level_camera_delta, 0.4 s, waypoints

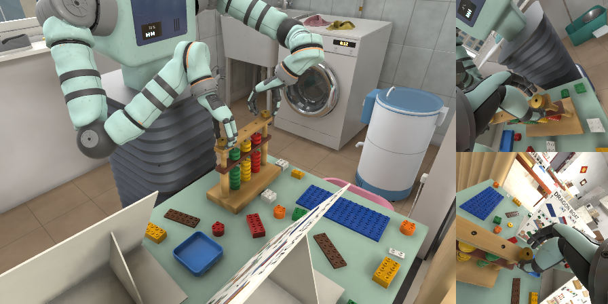R -21 387 638, 1 100 2, 56 1 -83, 37, tips 13 15 105, 20 64 105, 5 64 105. L 95 387 788, 0 100 0, 96 0 -26, 37, tips 12 -14 104, 20 -64 105, 5 -64 105. Base. Camera 1320, -1 55 83, 100 3 0

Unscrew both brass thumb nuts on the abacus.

R500502502498525501501t500499500i500501500 L500502502500527499501t500500500i500500500m499500500 B500500500
